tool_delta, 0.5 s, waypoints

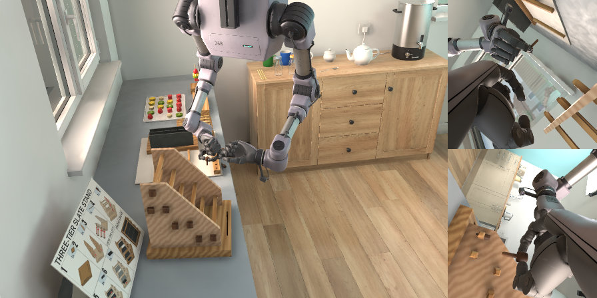R -129 926 1523, -38 19 -90, 88 -23 -42, 3, tips 15 33 108, 22 57 110, 5 43 68, -12 41 60, -27 39 54. L -62 854 1421, -92 -19 -35, 38 -9 -92, 11, tips 15 -28 108, 22 -65 110, 5 -43 74, -11 -40 66, -27 -38 59. Base. Camera 1083, -3 50 87, 100 6 0

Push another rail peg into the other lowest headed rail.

R500501499500500500497t501503500i500498499m500500499r500500500l500500499 L500500499500500500500t500500501i500500500m500500500r500500500l500500499 B515489550
